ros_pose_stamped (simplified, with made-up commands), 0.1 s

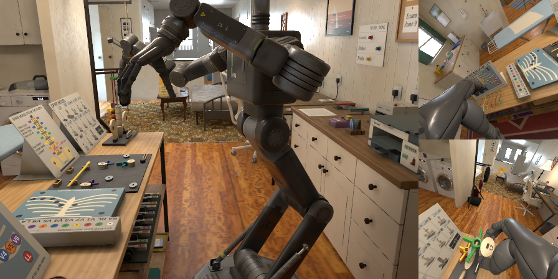R 424 -739 1125, 36 -13 -92, -35 -94 0, 37, tips 15 20 124, 24 71 125, 6 74 125, -10 43 55, -22 42 51. L 419 349 1173, -1 3 -100, -100 0 1, 96, tips 15 12 123, 21 -106 124, 4 -106 125, -13 -107 122, -28 -104 102. Base. Camera 522 1195 1297, -28 -92 -27, -96 29 -2
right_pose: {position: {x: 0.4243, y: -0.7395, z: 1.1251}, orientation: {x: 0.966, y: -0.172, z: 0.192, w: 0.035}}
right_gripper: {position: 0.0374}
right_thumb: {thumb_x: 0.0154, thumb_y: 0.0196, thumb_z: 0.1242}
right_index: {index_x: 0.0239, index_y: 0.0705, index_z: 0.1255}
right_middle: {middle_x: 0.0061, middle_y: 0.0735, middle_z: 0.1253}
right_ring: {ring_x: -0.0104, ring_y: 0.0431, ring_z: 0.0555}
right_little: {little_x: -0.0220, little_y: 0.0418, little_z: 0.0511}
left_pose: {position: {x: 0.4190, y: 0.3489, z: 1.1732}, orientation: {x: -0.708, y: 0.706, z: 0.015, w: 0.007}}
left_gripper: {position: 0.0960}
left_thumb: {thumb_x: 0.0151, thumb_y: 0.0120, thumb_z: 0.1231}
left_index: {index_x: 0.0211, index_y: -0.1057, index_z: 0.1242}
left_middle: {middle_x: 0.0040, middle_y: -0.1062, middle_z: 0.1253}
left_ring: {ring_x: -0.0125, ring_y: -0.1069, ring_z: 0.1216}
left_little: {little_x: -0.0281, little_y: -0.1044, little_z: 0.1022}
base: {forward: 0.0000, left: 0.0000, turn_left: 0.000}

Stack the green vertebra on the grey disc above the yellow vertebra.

right_pose: {position: {x: 0.4431, y: -0.7664, z: 1.1211}, orientation: {x: 0.965, y: -0.172, z: 0.193, w: 0.036}}
right_gripper: {position: 0.0224}
right_thumb: {thumb_x: 0.0169, thumb_y: 0.0401, thumb_z: 0.1197}
right_index: {index_x: 0.0219, index_y: 0.0615, index_z: 0.1230}
right_middle: {middle_x: 0.0061, middle_y: 0.0620, middle_z: 0.1218}
right_ring: {ring_x: -0.0106, ring_y: 0.0427, ring_z: 0.0556}
right_little: {little_x: -0.0216, little_y: 0.0417, little_z: 0.0513}
left_pose: {position: {x: 0.4193, y: 0.3489, z: 1.1731}, orientation: {x: -0.708, y: 0.706, z: 0.016, w: 0.007}}
